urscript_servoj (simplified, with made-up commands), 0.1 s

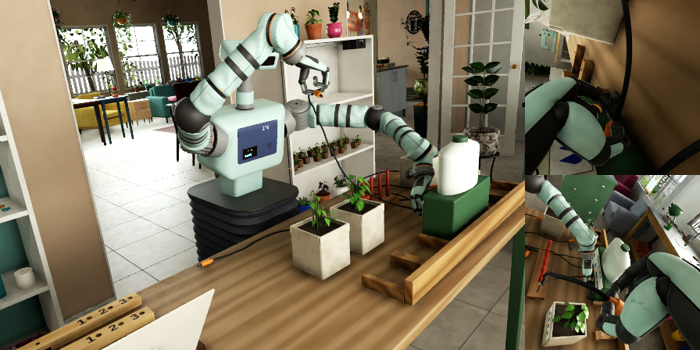R joints 109 59 -47 79 150 -108 37, 493 -110 440, -14 13 -98, 53 84 4, 0, tips 14 28 91, 16 43 92, 6 38 53. L joints 81 56 -80 71 133 -42 -72, 649 187 42, 44 1 -90, -4 100 -1, 0, tips 17 -32 89, 18 -46 92, 5 -38 53. Torso joints 206. Base. Camera 1219 -928 564, -73 62 -29, 66 74 -9
right: servoj([1.9032, 1.0347, -0.8138, 1.3823, 2.6214, -1.8814, 0.6532])
right: rq_move(255)
right: set_thumb([0.014, 0.028, 0.091])
right: set_index([0.016, 0.043, 0.092])
right: set_middle([0.006, 0.038, 0.053])
left: servoj([1.4130, 0.9754, -1.4040, 1.2431, 2.3199, -0.7397, -1.2510])
left: rq_move(255)
left: set_thumb([0.017, -0.032, 0.089])
left: set_index([0.018, -0.046, 0.092])
left: set_middle([0.005, -0.038, 0.053])
set_torso([0.206])
set_base([0.000, 0.000, 0.0000])

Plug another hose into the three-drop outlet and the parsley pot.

right: servoj([1.9022, 1.0283, -0.8155, 1.3709, 2.6199, -1.8834, 0.6479])
right: set_thumb([0.015, 0.034, 0.088])
right: set_index([0.017, 0.038, 0.089])
left: servoj([1.4116, 0.9536, -1.3919, 1.1945, 2.3353, -0.7564, -1.2688])
left: set_thumb([0.016, -0.040, 0.086])
left: set_index([0.018, -0.037, 0.087])
left: set_middle([0.005, -0.037, 0.053])
set_base([0.000, 0.000, 0.0001])
